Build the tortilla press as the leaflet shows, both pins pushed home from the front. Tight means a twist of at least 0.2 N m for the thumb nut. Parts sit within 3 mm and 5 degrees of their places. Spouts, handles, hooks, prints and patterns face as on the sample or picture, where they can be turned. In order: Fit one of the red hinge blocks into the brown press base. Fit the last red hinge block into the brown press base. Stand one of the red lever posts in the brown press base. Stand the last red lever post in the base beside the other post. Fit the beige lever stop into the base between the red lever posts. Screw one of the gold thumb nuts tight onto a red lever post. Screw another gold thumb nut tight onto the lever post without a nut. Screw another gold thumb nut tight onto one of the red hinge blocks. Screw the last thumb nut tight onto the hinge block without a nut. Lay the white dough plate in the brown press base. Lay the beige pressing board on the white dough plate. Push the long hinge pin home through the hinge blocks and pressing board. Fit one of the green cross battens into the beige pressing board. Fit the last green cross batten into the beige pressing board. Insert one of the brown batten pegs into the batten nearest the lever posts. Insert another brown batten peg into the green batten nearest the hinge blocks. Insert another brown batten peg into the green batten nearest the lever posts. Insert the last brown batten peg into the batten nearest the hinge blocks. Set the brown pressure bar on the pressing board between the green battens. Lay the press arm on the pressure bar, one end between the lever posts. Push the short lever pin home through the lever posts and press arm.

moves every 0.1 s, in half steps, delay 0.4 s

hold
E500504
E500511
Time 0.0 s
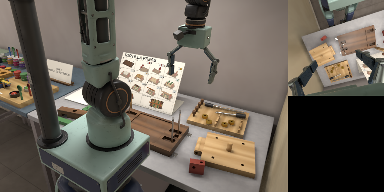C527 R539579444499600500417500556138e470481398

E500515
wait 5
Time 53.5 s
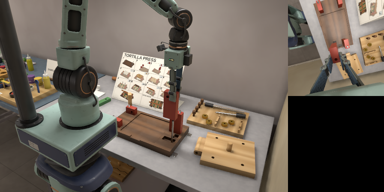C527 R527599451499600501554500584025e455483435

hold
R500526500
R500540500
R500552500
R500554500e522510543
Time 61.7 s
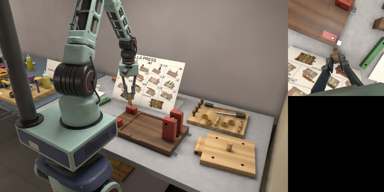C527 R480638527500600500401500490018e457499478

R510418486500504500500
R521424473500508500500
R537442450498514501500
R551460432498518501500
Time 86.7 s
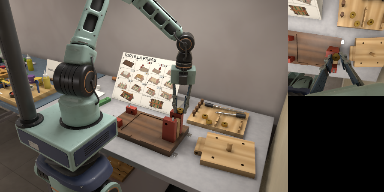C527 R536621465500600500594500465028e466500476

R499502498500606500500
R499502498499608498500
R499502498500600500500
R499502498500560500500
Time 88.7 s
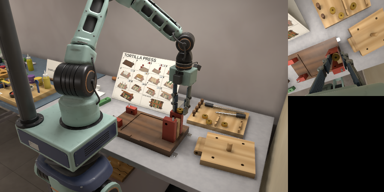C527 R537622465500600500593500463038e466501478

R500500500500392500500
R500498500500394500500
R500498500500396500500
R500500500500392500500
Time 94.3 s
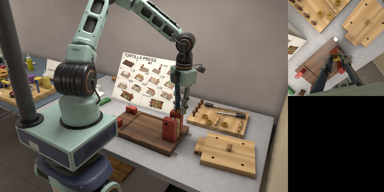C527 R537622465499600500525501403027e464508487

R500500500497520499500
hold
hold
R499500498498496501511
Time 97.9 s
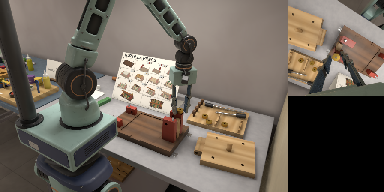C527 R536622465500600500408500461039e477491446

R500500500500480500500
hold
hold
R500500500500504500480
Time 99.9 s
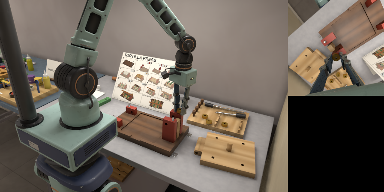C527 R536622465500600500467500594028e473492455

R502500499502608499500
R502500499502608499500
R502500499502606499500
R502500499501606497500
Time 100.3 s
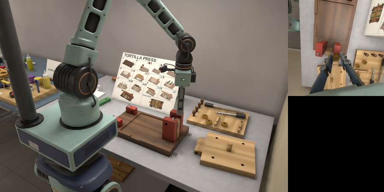C527 R536622465499600500535501594028e471494462

R502500499501606497500
R501500497501606497500
R501500497501608497500e484524546
R501500497499606498500
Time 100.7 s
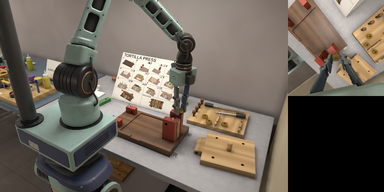C527 R536622465499600500596501529028e469496469

R501500497499606498500
R501500497499608498500
R499500498499608498500
R499500498498606501500
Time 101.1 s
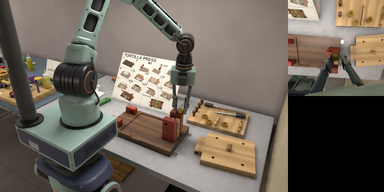C527 R536622465500600501587501450028e466501478

R499500498498608501500
R499500498500608500500
R499500498500600500500e490550547
R500500500500562500500
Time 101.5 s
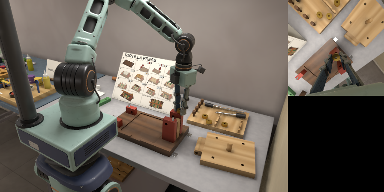C527 R537622465500600500533500405028e464508487

hold
hold
hold
R500500500500496500510
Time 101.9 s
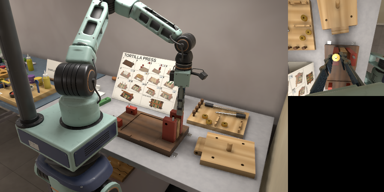C527 R537622465500600500467500406028e462517496

R499500498500486500500
R499500498500450500500
R500500500498412501500
R500500500500396500500e506466468
R498500501500392500500
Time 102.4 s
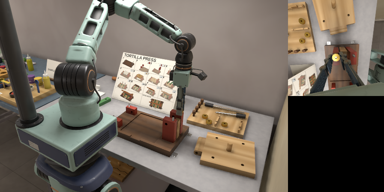C527 R537622465500600500468500405031e462517495

R497500499499394498500
R500500500499394498500
R499500498500394500500
R500500500500392500500
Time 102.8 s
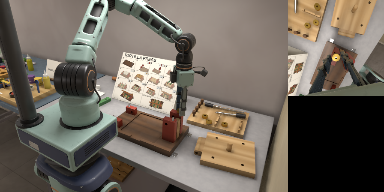C527 R536622465500600500542500409038e463509488

R502500499500392500500
R500500500500394500500
R500500500500394500500
R500500500500394500500
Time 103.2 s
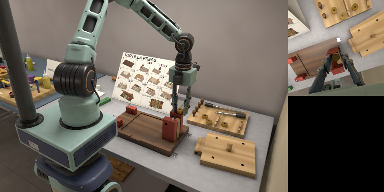C527 R536622465500600500591500458038e466501478

R502500499500394500500
R502500499500392500500
R500498500500394500500
R500498500500394500500e507490474
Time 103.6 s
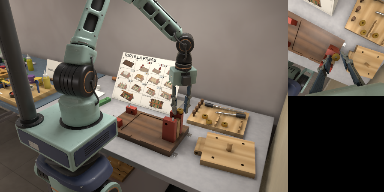C527 R536622465500600500593500537038e469496469

R500500500500392500500
R499500503500392500500
R500500500500394500500
R500500500500396500500
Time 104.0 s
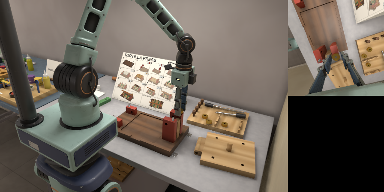C527 R537622465500600500537500593038e471493461

R500500500500394500500
R500500500499394498500
R500500500499394498500
R500500500500394500500
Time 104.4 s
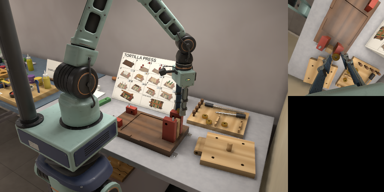C527 R536622465500600500449500586038e473492455

R500498500498394501500
R500498500498394501500
R500500500500394500500
R500502500500392500500
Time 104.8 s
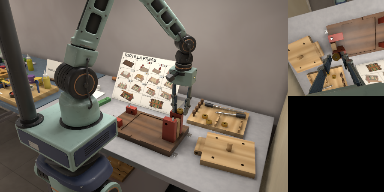C527 R536622465500600500405500531038e475491450

R500500500500394500500
R500500500500400500500e502498489
R500500500500438500500
hold
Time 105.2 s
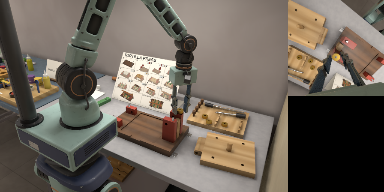C527 R536622465500600500417499444038e477491445

R500500500500498500500
hold
R500500500500502500481
R500500500500504500500
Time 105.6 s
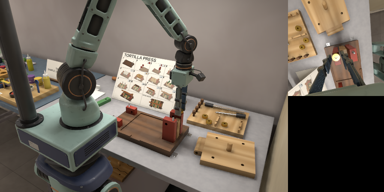C527 R536622465500600500453500412038e478490444

R500500500500514500500
R500500500500550500500
R500500500502588499500
R500500500502606499500
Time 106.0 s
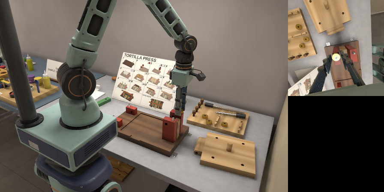C527 R536622465500600500451499413029e478490444

R500500500500606500500
R500500500500608500500
R500500500500486500500
hold
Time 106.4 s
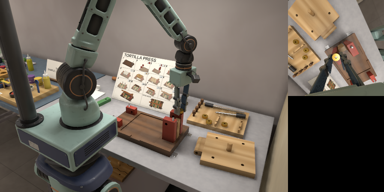C527 R536622465500600500413500451028e477491446

hold
hold
hold
R500500500500512500500
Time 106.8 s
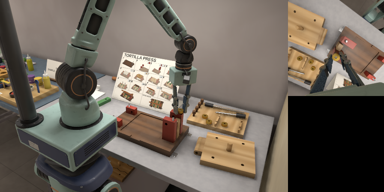C527 R536622465500600500407500464027e476491447

R500500500500522500500
R500500500500516500500
R500500500500506500500
hold
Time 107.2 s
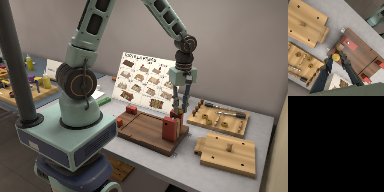C527 R536622465500600500405500469027e476491447

hold
R500500500500502500523
hold
hold
hold
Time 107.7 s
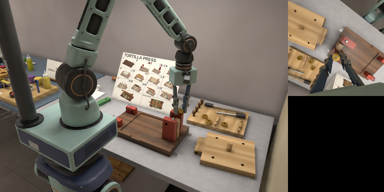C527 R536622465500600500404500473027e476491447

hold
hold
hold
hold
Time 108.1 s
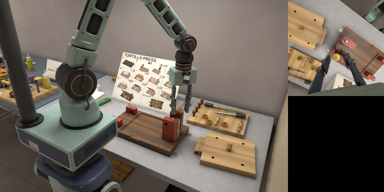C527 R536622465500600500404500474051e476491447

R500486500
R501470502
R510452508500496500500
R522446519500490500500
R543474537500480500500
R559508552500472500500
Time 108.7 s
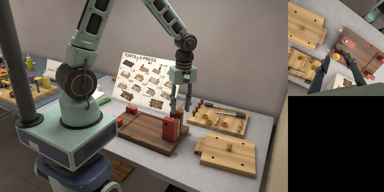C527 R537619465500600500404500474050e475490446

R568534559499468503500
R567540557500470500500
R567542557502470499500
R565542558502468499500
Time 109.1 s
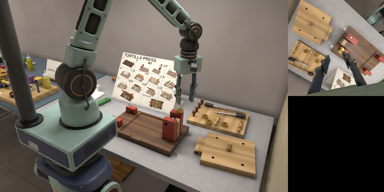C527 R545613473500600500408500460050e478492449

R567544557502468499500
R564544556501470497500
R558544551501474497500e548564534
R550546542502478499500
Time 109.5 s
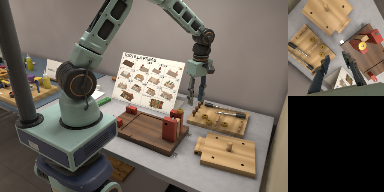C527 R562623487498600499422498437051e494504457

R531540526502486499500
R514532510
R502518503501498497500
hold
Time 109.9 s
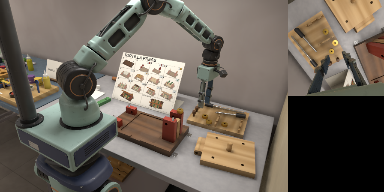C527 R574633497498600499435498424050e505518464

R500500500
hold
hold
hold
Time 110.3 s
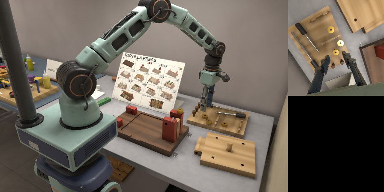C527 R574636497499600499436499423050e507522465

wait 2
R500516500502500499500
R500532500
R500544500
R500548500
R502544499
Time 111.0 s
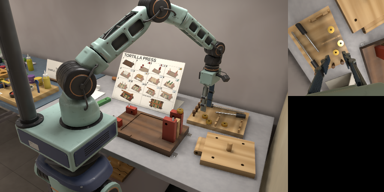C527 R575636498499600499436499423050e507522465

R502536499
R500520500
hold
hold
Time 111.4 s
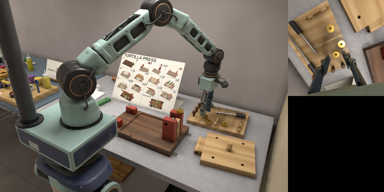C527 R575646498499600500436500423051e510527466

hold
R500500500500500500460
R500500500500500500460
R500500500500500500460
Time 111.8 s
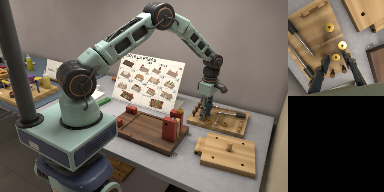C527 R575650497500600500436500423051e511528467

R500500500500500500462
hold
hold
hold
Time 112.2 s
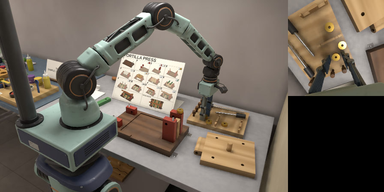C527 R575650497500600500436500423032e511528467

hold
R500484500
R498466497
R488444481
R477430465500502500500
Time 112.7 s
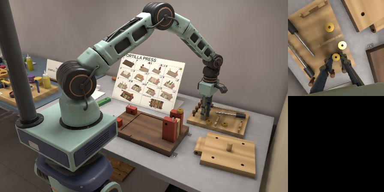C527 R575650497500600500436500423028e511528467

R465420453
R457422447
R451428441499502503500
R446434437e441434464
